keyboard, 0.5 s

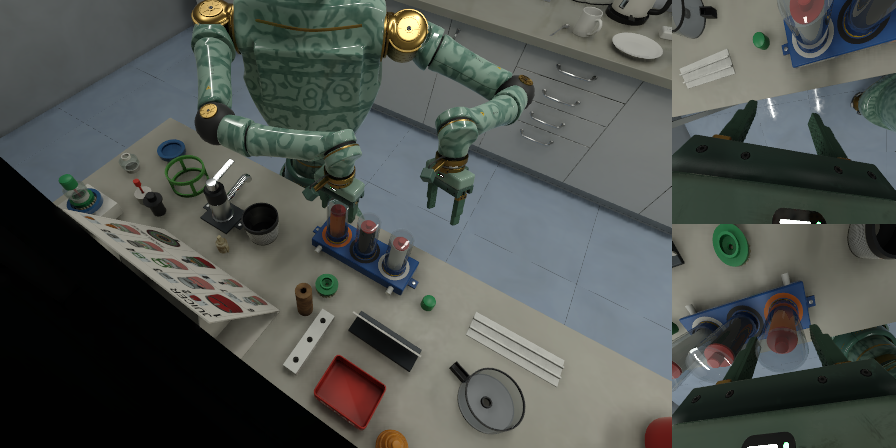R 25 754 559, 1 100 0, -81 1 58, 69. L 277 722 537, 6 94 -33, -48 31 82, 72. Base. Camera 898, 2 82 57, 100 -3 0

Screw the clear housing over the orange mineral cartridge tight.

R> f1 w1 k1 q56
